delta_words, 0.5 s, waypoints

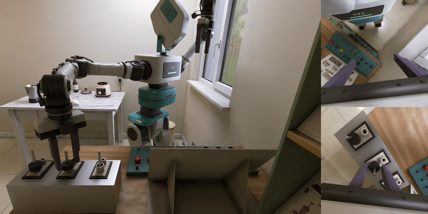R -291 369 457, 0 100 0, 64 0 77, 45. L 246 -6 1023, 0 100 0, 59 0 81, 128. Base. Camera 539, 2 33 94, 100 -5 0

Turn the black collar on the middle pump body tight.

R right 0 ccw 62 L right 0 B500500500
